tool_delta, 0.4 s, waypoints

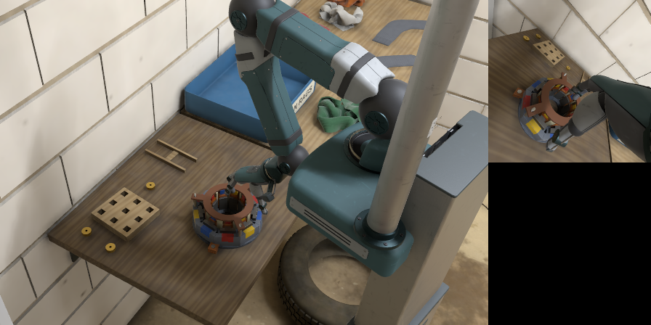R 59 1083 1009, 0 100 2, -80 -1 60, 96, tips 15 -12 123, 23 105 124, 6 99 126. Base. Camera 1214, 3 68 73, 100 -5 0

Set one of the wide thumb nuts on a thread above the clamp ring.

R511514500500500495482t500516501i501487501m501495499 B500500500
